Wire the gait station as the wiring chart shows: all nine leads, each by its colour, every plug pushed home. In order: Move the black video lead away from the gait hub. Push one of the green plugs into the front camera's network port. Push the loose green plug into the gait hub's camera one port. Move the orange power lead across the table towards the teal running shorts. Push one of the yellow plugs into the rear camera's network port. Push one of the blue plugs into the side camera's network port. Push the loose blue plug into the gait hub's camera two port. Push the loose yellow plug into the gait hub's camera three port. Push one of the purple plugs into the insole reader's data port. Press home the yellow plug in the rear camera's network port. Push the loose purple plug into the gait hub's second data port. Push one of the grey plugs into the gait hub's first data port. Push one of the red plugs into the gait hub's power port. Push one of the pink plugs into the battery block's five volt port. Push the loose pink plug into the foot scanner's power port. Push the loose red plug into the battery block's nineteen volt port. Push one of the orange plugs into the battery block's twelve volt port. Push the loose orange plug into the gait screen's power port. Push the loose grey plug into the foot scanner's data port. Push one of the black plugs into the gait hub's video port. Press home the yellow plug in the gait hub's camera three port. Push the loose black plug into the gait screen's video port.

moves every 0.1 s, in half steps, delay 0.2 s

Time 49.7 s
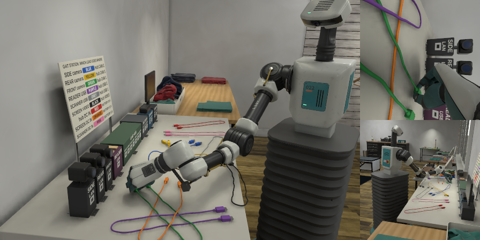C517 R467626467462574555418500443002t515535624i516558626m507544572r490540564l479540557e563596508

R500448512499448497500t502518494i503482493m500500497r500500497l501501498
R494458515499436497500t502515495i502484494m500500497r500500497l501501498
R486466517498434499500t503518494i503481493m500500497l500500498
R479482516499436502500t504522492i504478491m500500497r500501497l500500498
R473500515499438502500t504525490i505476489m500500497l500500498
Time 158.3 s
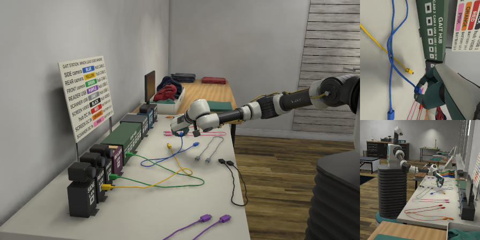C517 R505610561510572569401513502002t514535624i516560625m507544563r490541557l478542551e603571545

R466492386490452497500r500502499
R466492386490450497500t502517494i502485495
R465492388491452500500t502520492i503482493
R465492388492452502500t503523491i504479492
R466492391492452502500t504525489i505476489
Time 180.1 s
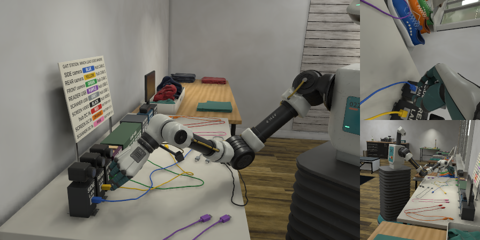C517 R459606442439576521474505404012t516528624i515566626m506544572r490541563l478540557e558597484

R531500531m500500501
R512498511
R503496502501502498500r500499501l500499501
hold
R503498499
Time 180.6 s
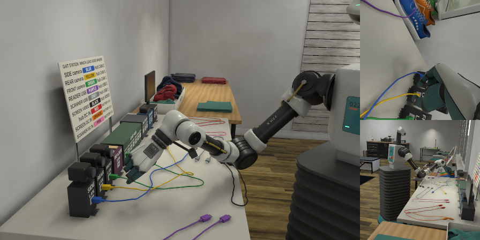C517 R467606451445577531462511408011t516528624i515566626m506543574r490541566l479539559e563601492

hold
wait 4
B500499497
B501497487
B502494472
R501498503 B502490457
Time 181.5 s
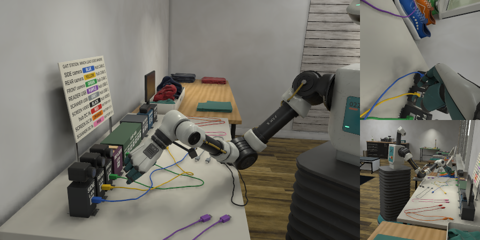C517 R467607452445577532462511408011t516528624i515566626m506543574r490540566l479539560e563601492

B503487445
B503484435
B503483429
B504482425
B504483426
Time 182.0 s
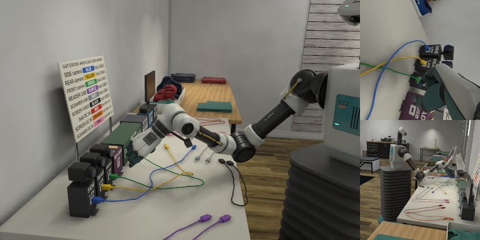C517 R465607485451577540447511416011t516528624i515566626m506543574r490540566l479539560e566601510

B503483428
B503485435
B503487445
B502490457
B501493471
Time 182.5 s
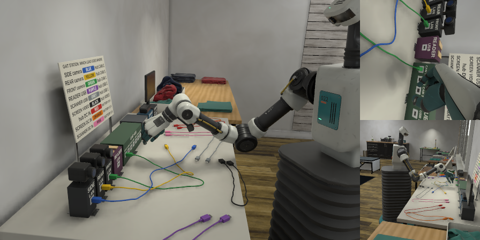C517 R474607543464577552426511434011t516528624i515566626m506543574r490540566l479539560e579601540

B501497486
hold
hold
hold
hold
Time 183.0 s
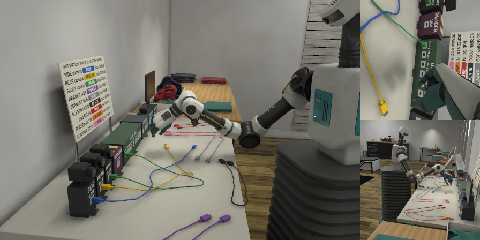C517 R479607557468577555421511439011t516528624i515566626m506543574r490540566l479539560e582601544

hold
hold
hold
R533498507502514501500
R566502517502528501500
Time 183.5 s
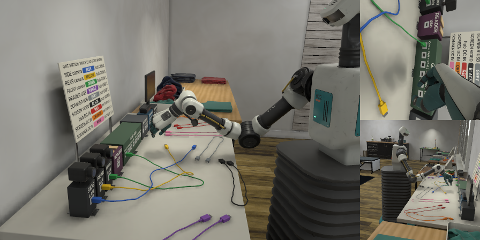C517 R479607557468577555421511439011t516528624i515566626m506543574r490540566l479539560e582601544

R583504524502544504500
R585504525501558505500
R586504524502564508500
R586504524504564509500
R586508526505564507500
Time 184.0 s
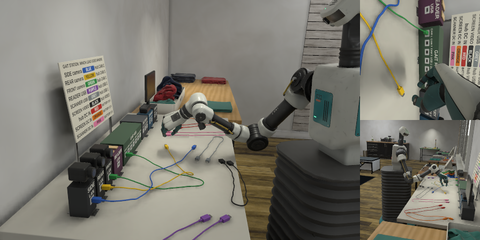C517 R495608562484576563407509465011t516528624i515566626m506543574r490540566l479539560e593605547

R585512525505564507500
R576520520505558507500
R559530513503548506500
R535536504501532503500
R514534496500516500500
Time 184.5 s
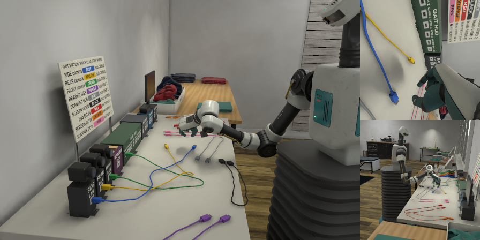C517 R519613569516575565403501524011t516528624i515566626m506543574r490540566l479539560e605612542

R503520495
hold
R501498498
hold
R501498498
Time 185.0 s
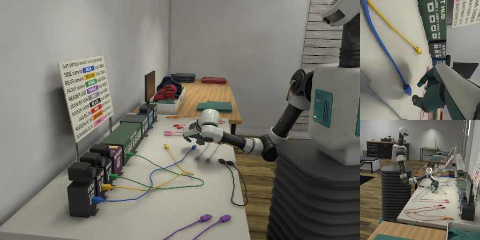C517 R522619569523575562406500535011t516528624i515566626m506543574r490540566l479539560e606613538

R499504493
R499512490502502501500
R499518490503504499500
R500522491
R501520494
R502518497
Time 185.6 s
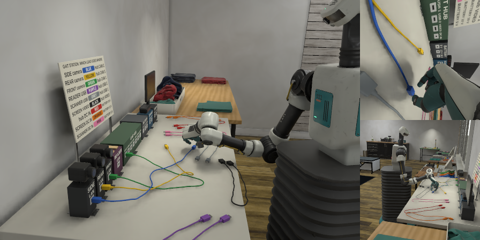C517 R522622568524574563407500536011t516528624i515566626m506543574r490540566l479539560e606614535

hold
hold
hold
R503498499t499504501i500494500
hold
Rt500504500i501494500
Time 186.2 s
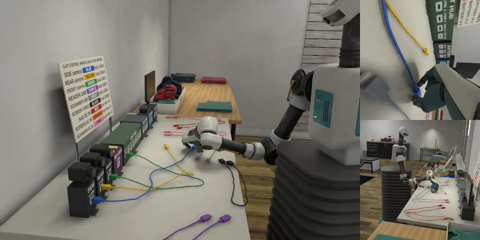C517 R522626567524574563407500536011t516528624i515566626m506543574r490540566l479539560e607615534

R501498498t500506500i501493500
Rt500506500i501493500
Rt500501499i500497499
Rt501512496i502486495m500500499r500500499l500501498
Rt503523490i505476489m500500497r500500497l501500497
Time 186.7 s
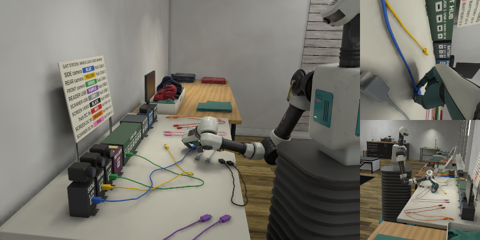C517 R522626568524574563407500536004t515533625i515560627m506543574r490540566l479539560e607615534

Rt504531486i506469484
Rm500500497r500500497l501501497
R500484496500496500500t504530487i507469484m500500497r500500497l501500497
R496458491500486500500i506469484m500500497r500500497
R478442478498468499500t503527489i505472487m500500497r500500497l500500498
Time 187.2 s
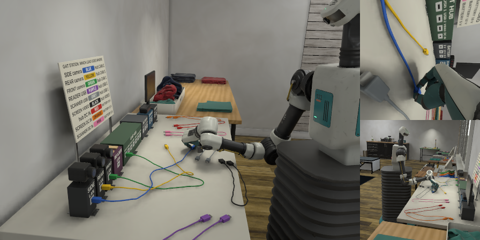C517 R521626568524574563407500536001t515535624i516558626m506544571r490540563l479539557e607615534

R456448461498446496500t502519493i503480492m500500497r500500497l500500498
R438464446498434496500t502516495i503483494m500500497l500500498
R431476442498428496500t503519493i504480492m500500497r500501497l500501498
R431486442496428495500t503522492i504477490m500500497
R430488444498428496500t503525490i504474488m500500497
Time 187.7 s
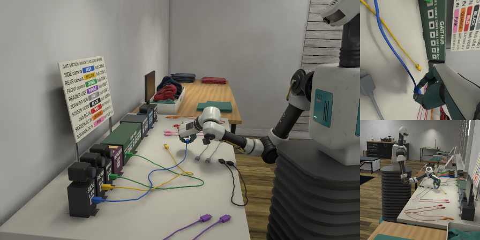C517 R512616560503574567400503501002t515534624i516558626m506544567r491540559l479539553e604614535

R430490446498428499500t504527488i503471485m500501498r499501499l500501499
R430490446498428499500t506530487i502469484
R430490446496428500500t508530487m500501499r499502499l500501499
R430490446495428501500i506470484
R429494450495428501500t508531486
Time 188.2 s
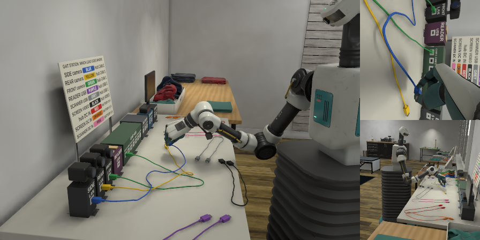C517 R492614546465575555420506441001t512535624i516558626m506545563r490541557l478541551e597611539

R429496455495430504500
R430502465494438506500
R434512478493448508500
R442514492494462506500
R453510501498476503500
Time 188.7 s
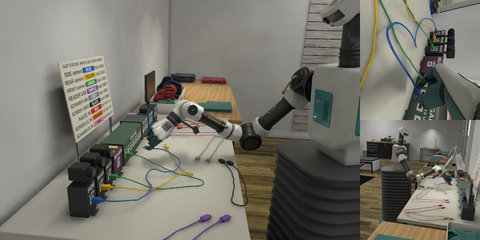C517 R472614532438576522469503405002t515534624i516557625m506545562r490543556l478542551e581601542

R469504501499488502500
R487500499t505528488i505474488
Rt504520493i503482493r500501499
R503496499500500500500t503515495i502487495
hold
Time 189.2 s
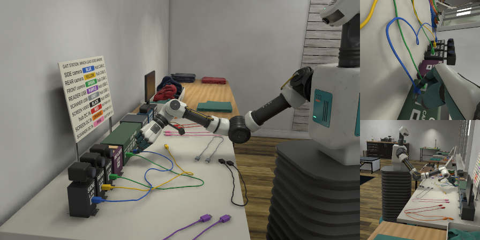C517 R461617531433574508489500401002t515534624i516557626m506545562r490543556l478542551e570593540

R503496499i502486495
hold
hold
hold
hold
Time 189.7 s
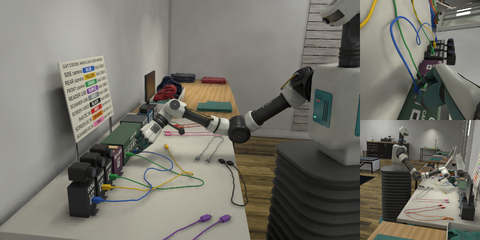C517 R461617531433574507489500401003t517534624i516559626m506545562r490543555l478542551e570593540

hold
Rt501514495i503484494
hold
hold
hold
R500496500501494503500
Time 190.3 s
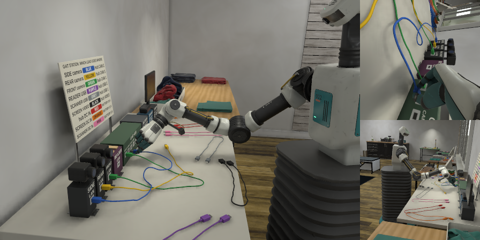C517 R461617531433574507489500401003t517534624i516558626m506545562r490543555l478542551e570593540

R496496502501490503500
R494494503501492503500
R491494500
hold
hold
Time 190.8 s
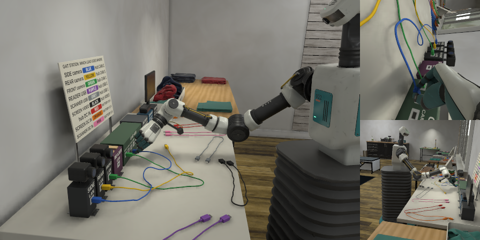C517 R460616532432573504494500400003t517534624i516558626m506545562r490543555l478542551e569592541

R503496499
Rt500515495
hold
R499496497
R497496498
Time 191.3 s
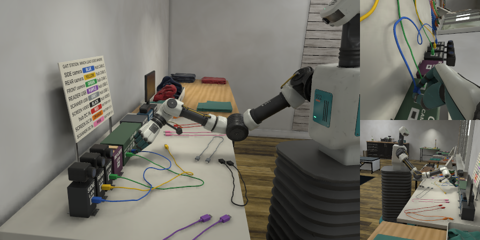C517 R459617532432573504494500400003t516534624i516558626m506545562r490543555l478542551e568591540

R491496500
R488494500500500500500t501518494i503482493
Rt500521492i503479491
R491496500t500524491i503477490
Rt500527489i502474488
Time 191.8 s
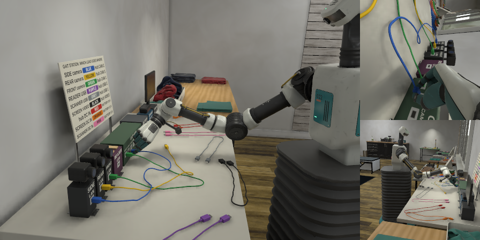C517 R458616532432574504494500400003t517533624i518558626m506545562r490543555l478542551e566590539

Rt501530487i503471486
Rt501531486i504470485
Ri504471485
R498496499
R508496498
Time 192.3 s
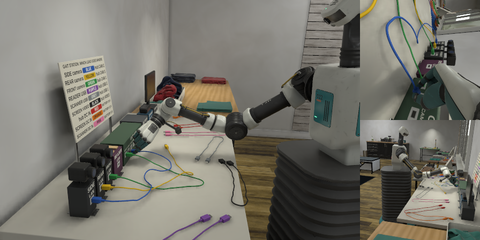C517 R458617532433574504494500400002t517534624i517557625m506545562r490543555l478542551e566589539

R511496497
R509496496
Rt503523491i504478490
Rt502515496i502486495
Rt502515495
